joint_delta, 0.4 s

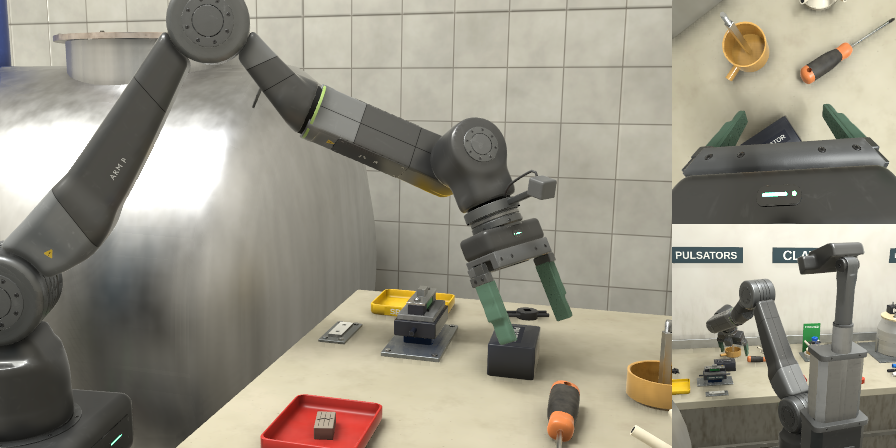R joints -16 45 68 -27 51 -112, 732 55 77, 38 -25 -89, -60 -80 -3, 110. Torso joints 318. Camera 661 -903 367, -18 97 -18, 98 18 0

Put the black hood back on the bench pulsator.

R476453606494319290500
